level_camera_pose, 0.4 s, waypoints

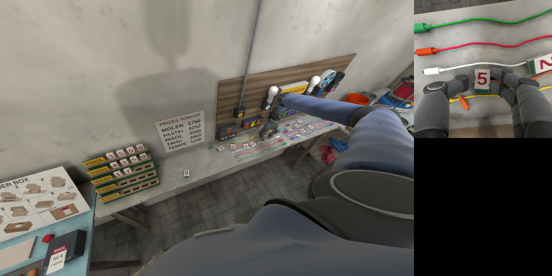R 485 863 758, 0 100 0, -98 0 -20, 28, tips 0 -27 176, 15 24 177, -15 24 178. Base. Head -21 49. Camera 884, 0 76 66, 100 0 0
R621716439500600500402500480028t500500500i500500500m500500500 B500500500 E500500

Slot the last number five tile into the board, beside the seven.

R621711439499600500402499480014t500515495i500491497m500489497
